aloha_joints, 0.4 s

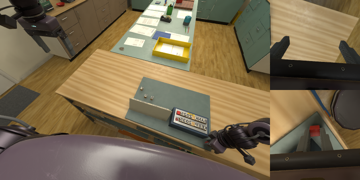R joints 49 95 -85 128 -59 -18 70, 264 -366 38, 0 0 -100, -74 67 0, 21. L joints -10 140 13 100 -76 48 116, 433 397 396, 0 0 -100, 0 100 0, 110. Torso joints 821. Base. Camera 124 13 660, 55 10 -83, 19 -98 0
[-0.169, 2.441, 0.220, 1.747, -1.334, 0.830, 2.030, 1.00, 0.859, 1.650, -1.480, 2.226, -1.023, -0.319, 1.224, 0.19, 0.821, 0.000, 0.000, 0.000]

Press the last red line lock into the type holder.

[-0.174, 2.440, 0.220, 1.746, -1.331, 0.828, 2.032, 1.00, 0.126, 1.807, -0.429, 2.424, -1.198, -0.066, 1.412, 0.11, 0.823, 0.000, 0.000, 0.000]
